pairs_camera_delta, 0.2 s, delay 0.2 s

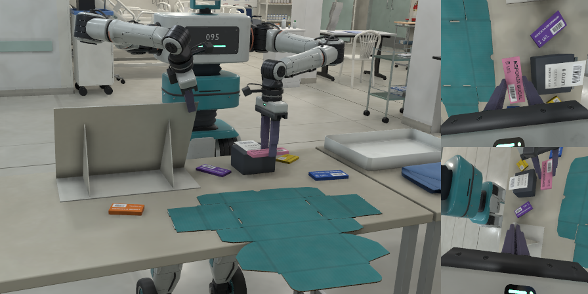R -90 -123 1610, 10 63 77, 28 73 -63, 3. L 154 11 1698, -3 96 29, -40 -28 87, 43. Base. Camera 607, 3 -96 -29

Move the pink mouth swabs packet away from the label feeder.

R: position x=+0 y=+0 z=+0 grip=-3 | L: position x=+0 y=-7 z=-3 rotation rx=+0.1 ry=+0.0 rz=+0.0 grip=-6
